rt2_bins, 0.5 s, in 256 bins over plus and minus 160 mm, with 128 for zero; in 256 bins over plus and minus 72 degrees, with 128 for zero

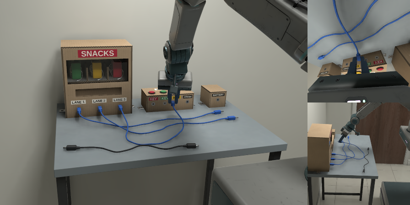R 713 108 67, 47 -14 -87, 28 96 0, 12. Camera -286 460 441, 90 -26 -34, -26 -96 3

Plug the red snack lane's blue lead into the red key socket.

0 133 166 114 128 128 153 255
